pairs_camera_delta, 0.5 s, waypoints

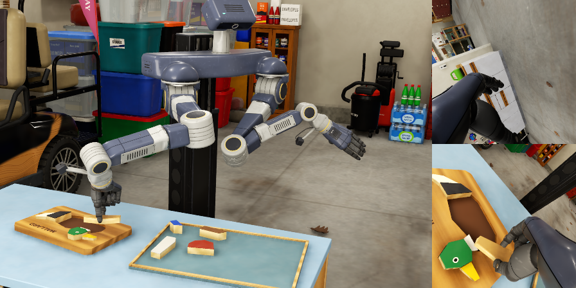R -335 210 1646, -3 97 26, 4 -25 97, 12, tips 15 28 124, 16 66 125, 6 45 63, -10 42 56, -22 42 51. L 498 19 2135, 52 33 78, -62 -48 62, 96, tips 15 12 123, 21 -106 124, 4 -106 125, -13 -107 122, -28 -104 102. Base. Camera 706, 3 -97 -25

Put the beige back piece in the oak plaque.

R: position x=-103 y=-6 z=+48 rotation rx=-1.1 ry=+31.3 rz=+8.2 grip=-12 thumb thumb_x=+1 thumb_y=+11 thumb_z=-3 index index_x=+1 index_y=-11 index_z=-3 middle middle_x=+0 middle_y=+0 middle_z=+0 ring ring_x=+0 ring_y=+0 ring_z=+0 little little_x=+1 little_y=-1 little_z=+1 | L: position x=+0 y=+0 z=+0 | base forward=+0 left=+0 turn_left=+0.0
